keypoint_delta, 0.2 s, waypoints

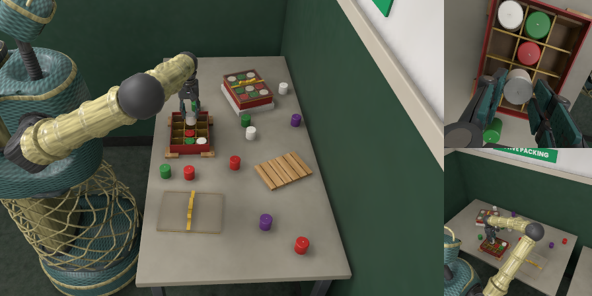R -122 977 1186, 1 100 0, -100 1 -5, 41. Base. Camera 1098, 1 71 71, 100 -1 0

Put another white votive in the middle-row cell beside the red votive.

R497500500487500499509500501 B501500500
